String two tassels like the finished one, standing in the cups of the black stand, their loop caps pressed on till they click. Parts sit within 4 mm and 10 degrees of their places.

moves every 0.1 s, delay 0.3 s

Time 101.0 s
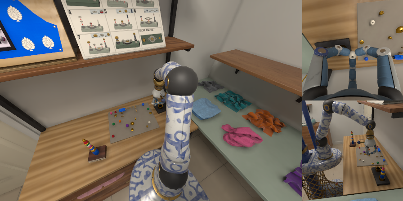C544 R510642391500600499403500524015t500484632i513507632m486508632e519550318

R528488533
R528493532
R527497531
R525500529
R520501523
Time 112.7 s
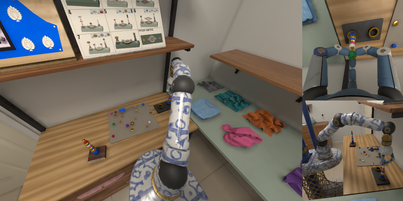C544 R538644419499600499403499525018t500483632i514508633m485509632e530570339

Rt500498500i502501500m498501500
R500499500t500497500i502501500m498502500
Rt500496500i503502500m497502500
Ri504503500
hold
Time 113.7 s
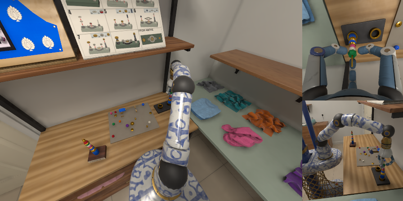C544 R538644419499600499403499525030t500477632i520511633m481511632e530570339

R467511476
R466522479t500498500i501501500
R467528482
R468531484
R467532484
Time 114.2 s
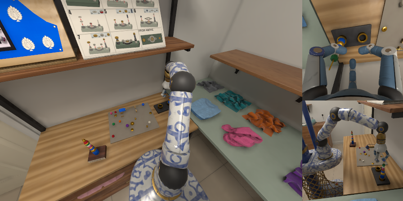C544 R521648407500600499403500525033t500476632i521512632m479512632e524559330

R467532484
R468531484
R468529485
R469526486
R475521487
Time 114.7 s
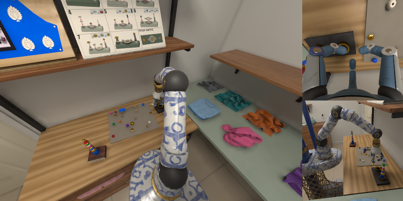C544 R503666398500600499403500525033t500475632i521513633m479512632e516559330

R482515491
R489508495
R496503498
hold
hold
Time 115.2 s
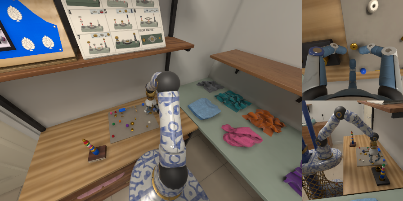C544 R493674393500600499403500525033t500475632i521513633m479512632e510561332

hold
R500504500
R500510500
R500513500
R501514500t500503500i498498500m502499500
R501513500t500506500i496497500m504497500
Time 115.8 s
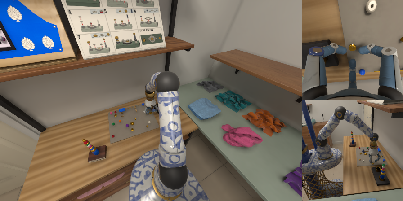C544 R493677393500600499403500525033t500475632i521513633m479512632e510562333

R500511500i496497500
R500506500t500504500i495498500m504498500
R500502500t500503500i495498500m504498500
Rt500503500i496498500m504498500
Rt500503500i496497500m504498500
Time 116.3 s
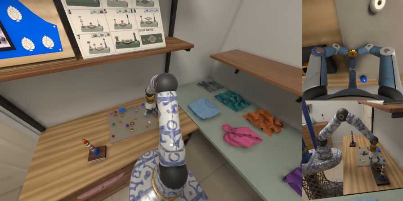C544 R493683393500600499403500525024t500481632i518510633m482510632e510565336

Rt500501499i497498498m503498498
Rt500504496i491495494m508495494
R500500500t500508494i487493490m513493490
R500494500t500509494i486493490
R501486500i488493491
R503474502
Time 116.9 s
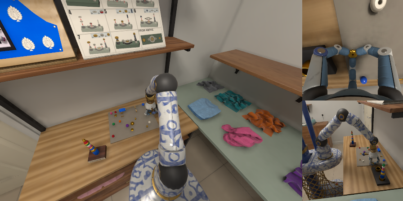C544 R493683393500600499403500525017t500483631i514508632m485508631e510565336

R507465505i488493492
R515461510
R522460514
R525459516
R526460517
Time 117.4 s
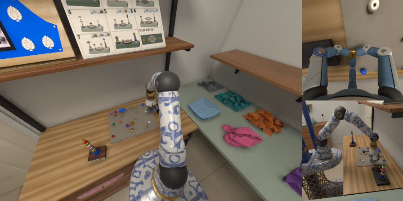C544 R495670394500600499403500525017t500483631i514508631m486508631e513559330

R526461518
R527461518
R528463518
R529467520
R531475522
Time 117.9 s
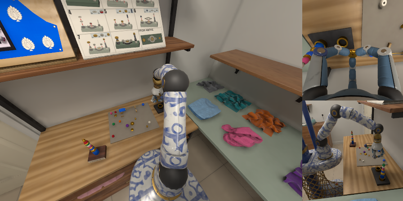C544 R511645405499600499403500525017t500483631i514508631m486508631e519557328

R534483523
R535491523
R533498522
R527501518
R518501512
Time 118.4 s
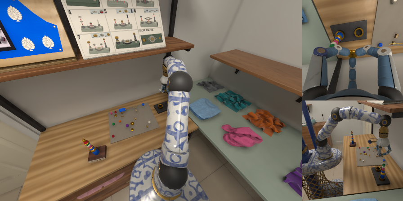C544 R527633415499600499403499525017t500483631i514508631m486508631e525565336

R509501505
hold
hold
hold
hold
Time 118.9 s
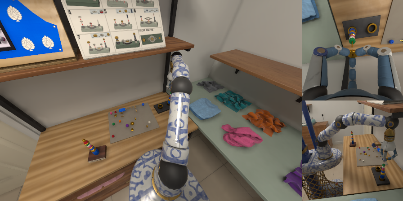C544 R538633422499600499403499525017t500483631i514508631m486508631e529573341

R501500498
R501501496
R501501495
R501501495
R502501495
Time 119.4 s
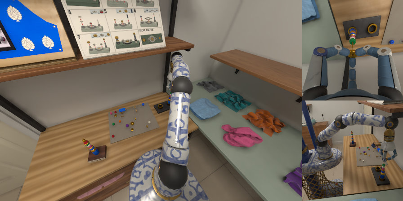C544 R538633421499600499403499525017t500483631i514508631m486508631e529572340

R501501496
R500503498
R500504500
R501503500
R500504500
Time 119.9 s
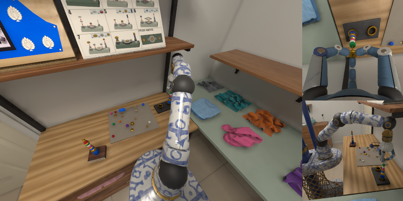C544 R538634419499600499403499525017t500483631i514508631m486508631e529569338

R500505500i489492492
R500504500
hold
hold
hold
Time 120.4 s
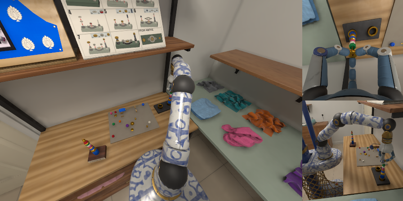C544 R538637419499600499403499525017t500483631i514508631m486508631e529570338

hold
R500505500t500506496i491494494m508495494
R500511499t500504498i494496497m506497497
R500512500t500501499i498499499m502499499
R500511500t500499500i500501500m500501500
R500507500i501501500m499501500
Rt500498499i501501499m499501499
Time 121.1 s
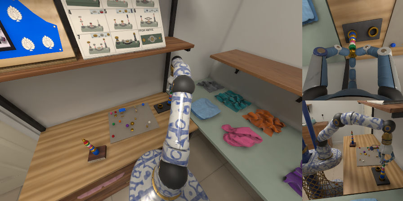C544 R538640419499600499403499525018t500483632i515508632m486508631e530570339

Ri502501499m498501499
Rt500496500i503502499m497502499
Rm497502500
R500499499t500497501i502502501m497502501
R498493497
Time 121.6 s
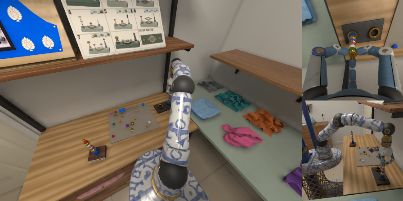C544 R538642419499600499403499525024t500480631i518509631m483510631e530570339

R493488493t500500501m499500501
R481489483m500500501
R470494473
R463501469
R460507469
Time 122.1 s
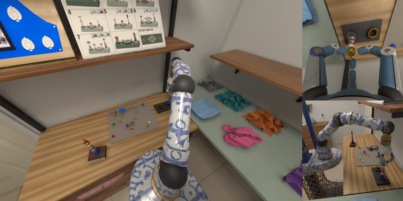C544 R534639415499600499403499525029t500477633i519511632m480511632e528565335

R458511470
R457512471
R458512471
R458513471
R458513471
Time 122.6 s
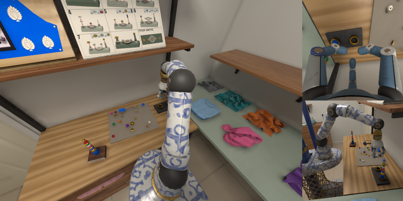C544 R514642400500600500403500525029t500478633i519511632m480511633e519553322

R458512471
R458512471
R458512472
R458512472
R458513471
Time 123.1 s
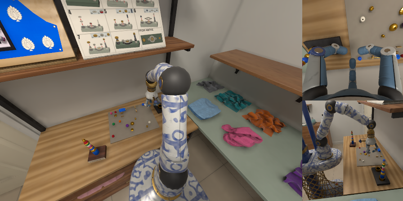C544 R488650382500600499403501525029t500478633i519511632m480511633e511548314

R458513471
R458512471
R458512471
R458513471
R457513472
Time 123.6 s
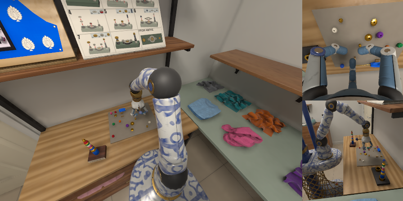C544 R465657366501600499403501525029t500478633i519511632m480511633e502547311

R458512472
R458512471
R459513471
R461516473
R465517476
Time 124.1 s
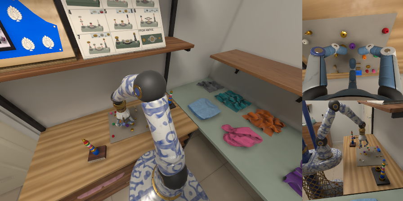C544 R444663351501600499403501525029t500478633i519511632m480511633e490550311

R474514483
R484510489
R492506494
hold
hold
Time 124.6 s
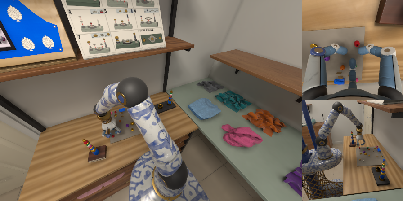C544 R426672339501600499403501525029t500478633i519511632m481511633e479555311

hold
hold
R500504500
R500509500
R500513501
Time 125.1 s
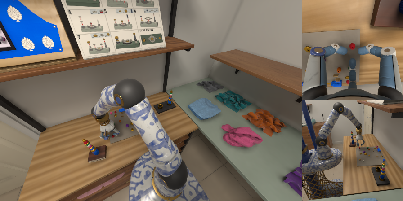C544 R424673338501600499403501525029t500478633i519511632m481511633e478556311

R501514501t500503500i498499500m502499500
R501513500t500505500i496498500m504498500e497506507
R501511500
R500506500t500504500i496498500m504497500
Rt500504500i496498500m504497500
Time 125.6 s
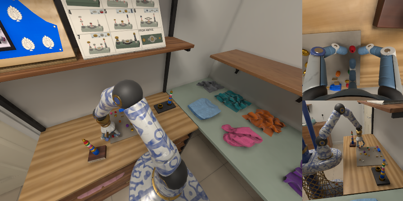C544 R424679338501600499403501525025t500480633i518511632m482510633e476559314

Ri496497500m504497500
R500500500t500504500i496497500m505498500
Rt500504500i496497500m505498500
Rt500500499i499500500m501500500
R500499500t500501498i496498497m504498497
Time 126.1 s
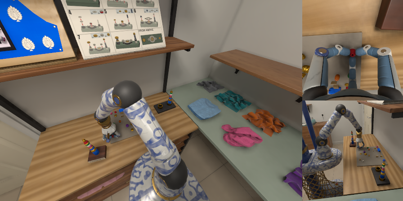C544 R424681338500600499403501525013t500486633i513507633m487507633e475560315

R500494500t500502497i495497495m505497495
R501486501
R507475505
R515468510i495498497
R526472518
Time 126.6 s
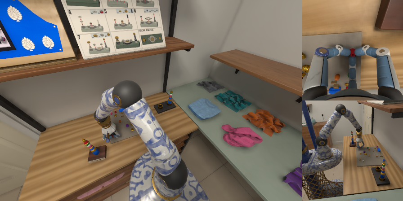C544 R424678338500600499403501525013t500485632i512507632m488507633e477558314

R536479526
R540482529
R541482529
R541483529
R541483530
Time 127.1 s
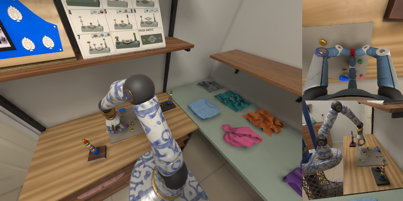C544 R437665347500600499403500525013t500485632i512507632m487507633e491550311

R541483530
R540483529
R541484528
R541483529
R540483529
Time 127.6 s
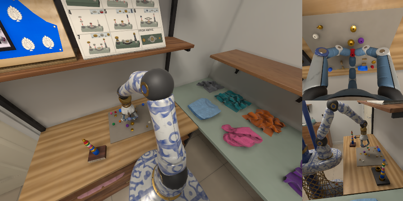C544 R460655364500600499403500524013t500485632i512507632m487507633e502547311

R540483529
R540483529
R541483529
R541484529
R541484529
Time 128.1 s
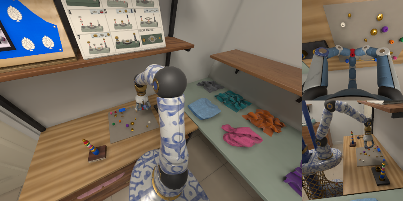C544 R485645382500600499403500524013t500485632i512507632m487507633e511547313

R540483529
R540483529
R540485528
R540487528
R539491528
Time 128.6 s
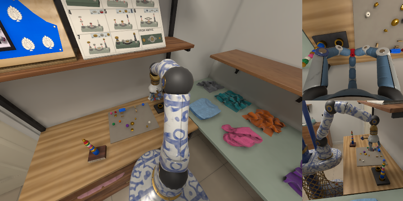C544 R505637396499600499403500525013t500485632i512507632m487507633e518551321

R538495527
R536498526
R534499524
R526500519
R518501513
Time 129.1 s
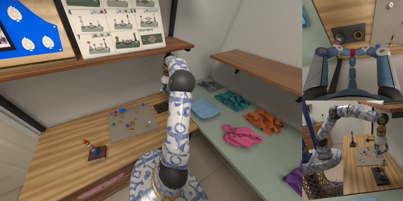C544 R529631413499600499403499525013t500485632i512507632m487507633e526562333

R509500506
R503500502
hold
hold
hold
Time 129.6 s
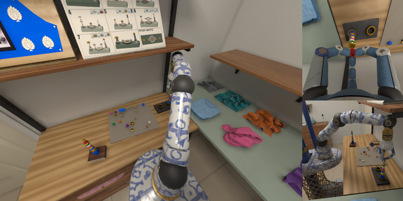C544 R538631419499600499403499525013t500485632i512507632m487507633e529570338

R500502500
R501503500
R501504500
R500504500
R500504500
R500504499
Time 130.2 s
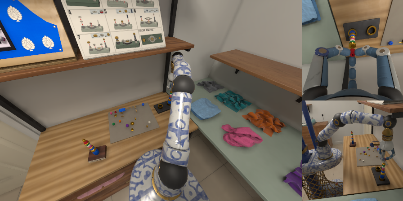C544 R538632419499600499403499525013t500485632i512507632m487507633e529570338

R500504499
R500503500
hold
hold
R500500500
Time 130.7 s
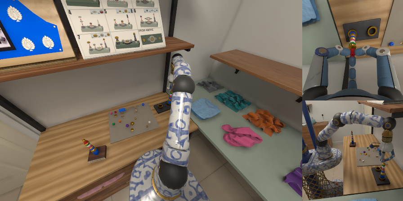C544 R538635419499600499403499525013t500485632i512507632m487507633e529569338

hold
R500502500
R500505500
R500507500t500501500i498499499m503498498
R500507499t500499500i499500500m501500500
R500506499i501501500m499501500
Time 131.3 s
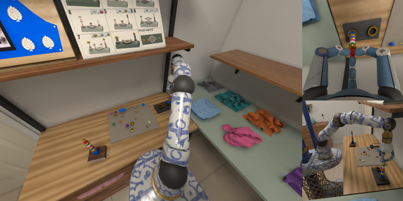C544 R538637419499600499403499525013t500485632i512507632m487507633e529570339

Rt500498500i502501500m498501500
Rt500497500i503501500m497502500
Rt500495500i505503500m495503500
hold
Rm497502500
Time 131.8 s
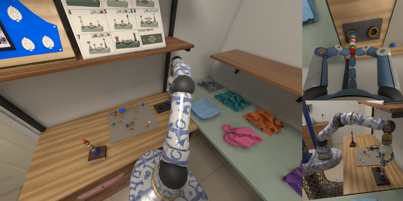C544 R538639419499600499403499525017t500483633i514508632m486508633e530570339

hold
R499497499
R498490498
R491488491t500501500i499499500m501500500
R481492480
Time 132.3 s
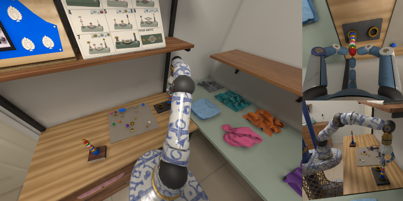C544 R538638418499600499403499525025t500479632i518510632m482510633e530569338

R473499471
R470509466
R471518465
R472522466
R472524467
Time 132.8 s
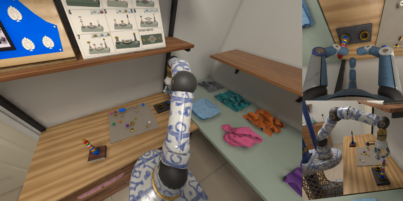C544 R527637407500600500403500525023t500480632i517510632m483510633e525557328

R472525467
R472524467
R473524467
R473524467
R473524467
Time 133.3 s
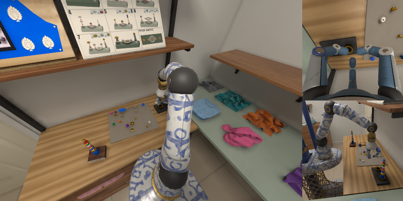C544 R510652387500600500403500525023t500480632i517509632m483510633e519549317

R473524467
R473525467
R474524468
R475523469
R479520475
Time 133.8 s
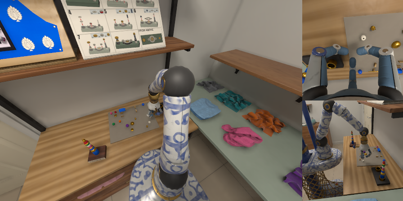C544 R495666368500600499403501524023t500480632i517509632m483510633e513547313

R485514482
R492508489
R497503495
hold
R500500501
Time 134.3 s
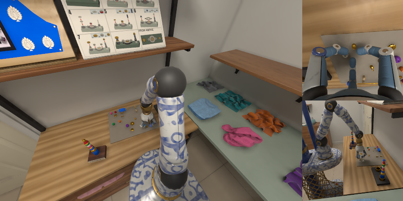C544 R486674358500600499403501524023t500480632i517509632m483510633e508547313

hold
R500502500
R500507500
R500511501
R500513502
R500514501t500505500i496498500m504497500
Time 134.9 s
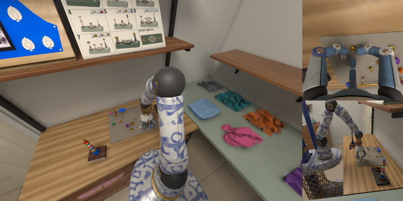C544 R486676358500600499403500524023t500480632i517509632m483510633e508548314

R500513501
R500509500i496498500m504497500
R500504500t500504500i496498500m505498500
Rt500504500i496498500m505498500
Rt500504500i496498500m505498500
